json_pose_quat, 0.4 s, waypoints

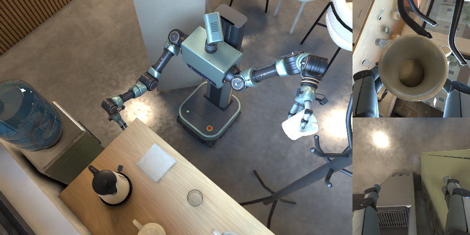R 664 -250 761, 3 -1 -100, 2 100 -1, 126, tips 0 -75 146, 12 74 147, -12 74 147. L 322 605 1443, 88 35 -31, 21 29 93, 69, tips 0 45 145, 12 -40 146, -12 -41 147. Camera 861 577 2425, -26 -31 -92, -67 74 -6
{"right": {"position": [0.664, -0.250, 0.761], "rotation": [0.017, 0.009, 1.000, -0.005], "gripper": 0.126, "thumb": [0.000, -0.075, 0.146], "index": [0.012, 0.074, 0.147], "middle": [-0.012, 0.074, 0.147]}, "left": {"position": [0.322, 0.605, 1.443], "rotation": [0.375, 0.387, 0.709, 0.454], "gripper": 0.069, "thumb": [0.000, 0.045, 0.145], "index": [0.012, -0.040, 0.146], "middle": [-0.012, -0.041, 0.147]}}

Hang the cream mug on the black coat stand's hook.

{"left": {"position": [0.318, 0.673, 1.351], "rotation": [0.173, 0.384, 0.753, 0.505], "gripper": 0.054, "thumb": [0.000, 0.013, 0.138], "index": [0.012, -0.014, 0.142], "middle": [-0.012, -0.014, 0.142]}}
